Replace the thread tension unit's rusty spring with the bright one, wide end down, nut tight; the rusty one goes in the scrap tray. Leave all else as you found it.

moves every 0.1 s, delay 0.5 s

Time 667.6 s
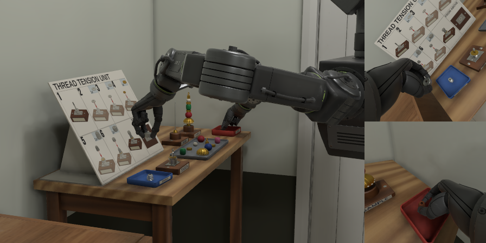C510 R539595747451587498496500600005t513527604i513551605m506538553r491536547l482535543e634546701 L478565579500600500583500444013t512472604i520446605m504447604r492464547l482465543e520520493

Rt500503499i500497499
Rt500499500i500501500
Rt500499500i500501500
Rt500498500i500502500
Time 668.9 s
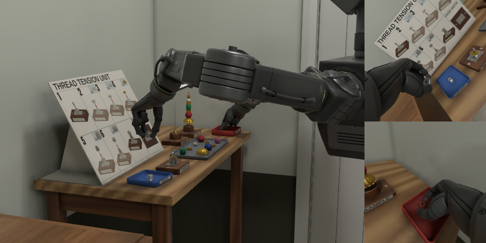C510 R538594746451587498496500600014t513521604i513557605m506538554r491535548l482535544e633546701 L478565579500600500583500444013t512472604i520446605m504447604r492464547l482465543e520520493

R481476440499487502500
R481479438499487502500r500500502
R481482437499487503500
R480485436499488502500e482496498
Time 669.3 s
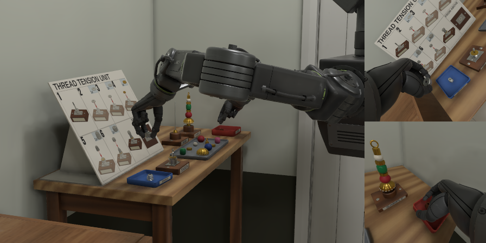C510 R535584736450586495490500599017t513519604i513559605m506537561r491534552l481534548e635542702 L478565579500600500583500444013t512472604i520446605m504447604r492464547l482465543e520520493

R480488436499488502500e478496497
R480490435499487502500e476498496
R480492435499487502500e471499494
R480494435499487501500e470501493
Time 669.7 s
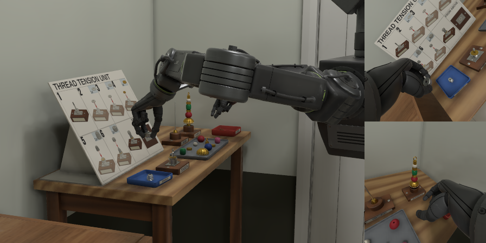C510 R528576717449585488476500597016t513519604i513559605m506536562r491534554l481534549e633540702 L478565579500600500583500444013t512472604i520446605m504447604r492464547l482465543e520520493

R480496435499487501500e467501491
R480498436499487501500e465501489
R479500436499487501500e465501488
R479501436499486501500e463503485
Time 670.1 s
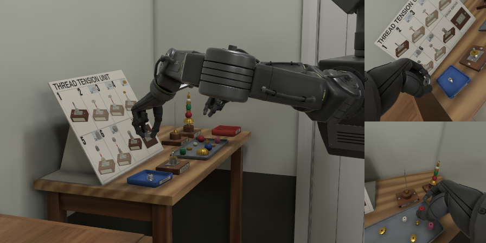C510 R521571696449584480463500593016t513519604i513559605m506536562r491534555l481534549e626539701 L478565579500600500583500444013t512472604i520446605m504447604r492464547l482465543e520520493

R478503436499486501500e461503482
R478504436500486500500
R478507437500486500500
R477509437500485500500
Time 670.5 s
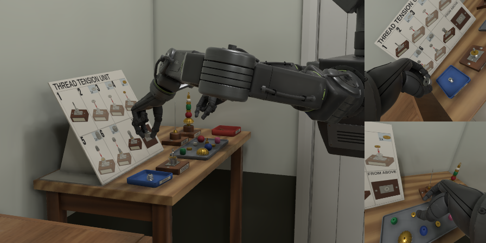C510 R514570674452583472450500586016t513519604i513559605m506536562r491534555l481534549e616539698 L478565579500600500583500444013t512472604i520446605m504447604r492464547l482465543e520520493

R476511438500485501500e462506472 L501499500
R476512439500484501500
R476514440500484500500
R475516440500483500500
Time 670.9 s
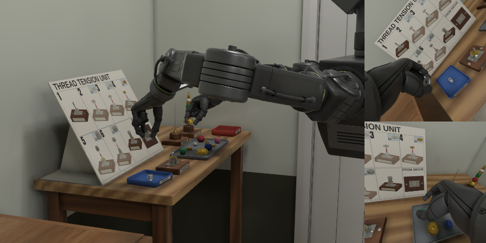C510 R506571653456583464437500577016t513519604i513559605m506536562r491534555l481534549e603540693 L478565579500600500583500444013t512472604i520446605m504447604r492464547l482465543e520520493

R473519442500483500500e466509461
R473520444501483500500e468507459 Lt503485495
R475520449501484501500
R478518456501485501500
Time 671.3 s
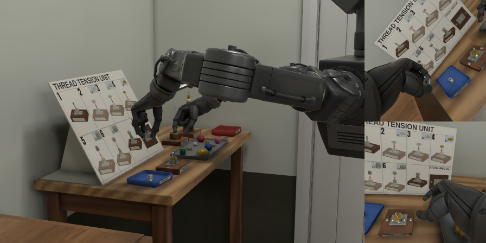C510 R498574632463583458424500566016t513519604i513559605m506536562r491534555l481534549e590542684 L478565579500600500583500444013t512472604i520446605m504447604r492464547l482465543e520520493

R483515467500489501500
R488511478500492501500
R493506488
hold
